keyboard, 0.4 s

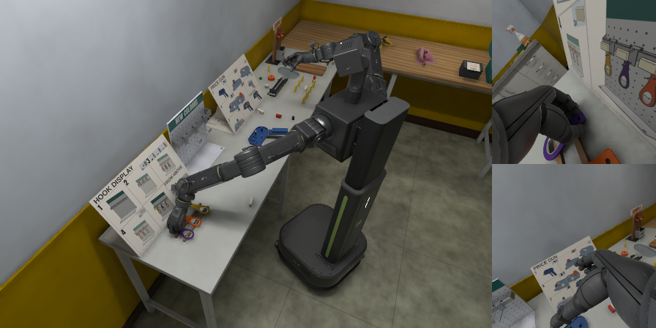R 198 751 1428, -79 54 -29, -30 7 95, 81, tips 13 -10 103, 18 89 104, 3 90 105, -11 90 102, -24 88 86. L -293 1139 775, 0 100 -1, 51 0 86, 13, tips 13 -27 104, 20 -52 105, 5 -53 105, -8 -33 53, -18 -33 47. Base. Camera 1154, 0 70 71, 100 0 0

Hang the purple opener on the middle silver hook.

L> r45 x13 middle 0 1 0 ring 0 0 -1 little 0 0 -2
